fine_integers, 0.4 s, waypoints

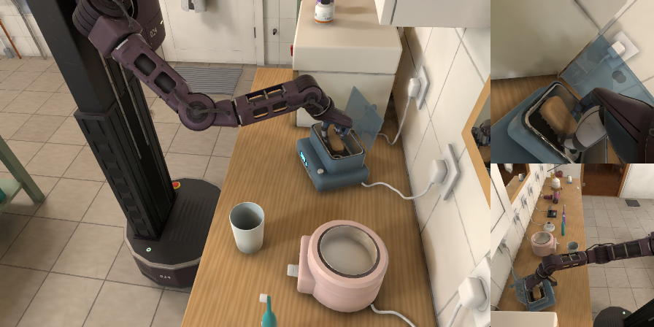R 635 -125 97, 2 -5 -100, 91 41 0, 20, tips 12 16 104, 12 58 105, 5 38 53, -8 34 48, -18 35 43. Camera 560 -892 753, -17 69 -71, 98 18 -6
63502,-12464,9718,16836,25997,-422,2004,1246,1552,10448,1231,5837,10538,531,3796,5260,-835,3434,4769,-1844,3485,4329

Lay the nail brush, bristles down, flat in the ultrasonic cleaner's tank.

63401,-12321,8929,15659,24171,-2413,497,1374,3479,9975,1527,3905,9963,530,3746,5330,-843,3398,4831,-1819,3488,4326
